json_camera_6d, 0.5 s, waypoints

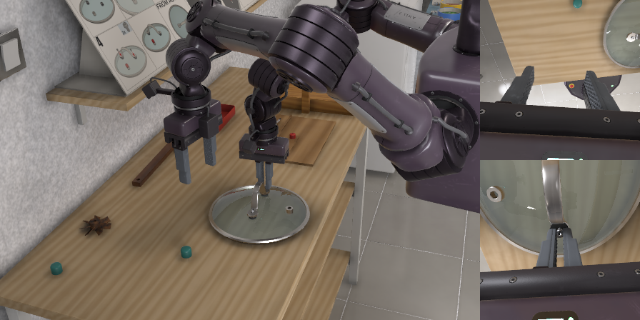R 61 56 1458, 4 87 49, -95 -12 29, 8. L -78 14 1111, 5 87 49, 56 -43 71, 66. Base. Camera 830, -4 -87 -49
{"right": {"position": [0.061, 0.056, 1.458], "rotation": [-0.315, 0.478, -0.820, -0.948, -0.121, 0.294], "gripper": 0.008}, "left": {"position": [-0.078, 0.014, 1.111], "rotation": [-0.826, -0.245, 0.508, 0.562, -0.432, 0.705], "gripper": 0.066}, "base": [0.000, 0.000, 0.000]}

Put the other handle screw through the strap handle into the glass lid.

{"right": {"position": [0.062, 0.059, 1.460], "rotation": [-0.319, 0.482, -0.816, -0.947, -0.121, 0.298], "gripper": 0.020}, "left": {"position": [-0.078, 0.014, 1.111], "rotation": [-0.831, -0.239, 0.503, 0.555, -0.436, 0.709], "gripper": 0.066}, "base": [0.000, 0.000, 0.000]}
